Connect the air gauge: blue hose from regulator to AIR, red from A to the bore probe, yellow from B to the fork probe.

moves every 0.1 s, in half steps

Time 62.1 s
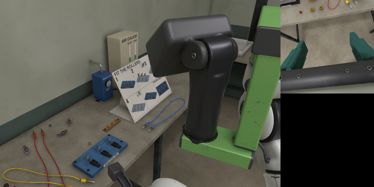C531 R480636330447574541558496581094e574640283

R500500500500500500460
R499498507502504499460
R498498521503512497460
R496496535504522494500
R497496546503528492460
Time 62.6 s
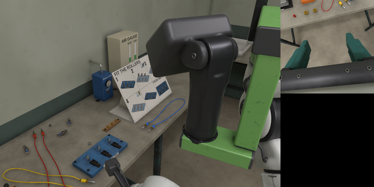C531 R480635335455575548566492575074e570639282

R496494554505532491468
R495494557505534491500
R495494557504536489500
R496494554504536489500e427472489
R496494554503536488500
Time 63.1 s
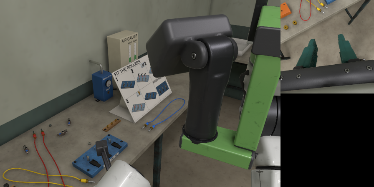C531 R479634348476576560583484553047e552634278

R496494554503536488500
R496494554501536488500
R496494554501536488500
R497494552501536488500
R497494552500536489500
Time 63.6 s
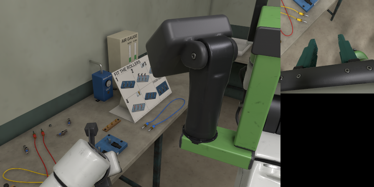C531 R478632364509576564594473520047e532627281

R496494550500534489500
R497494547500532489500
R498496538499528492500
R498496529498522495500
R499498518498512496500e473484512
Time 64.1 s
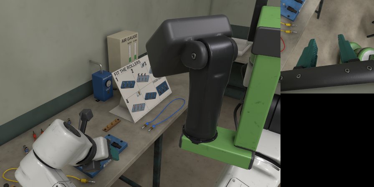C531 R477631374530576558594465497047e515621288

Re490490502
hold
R500500500501500502500
hold
R500498500
hold
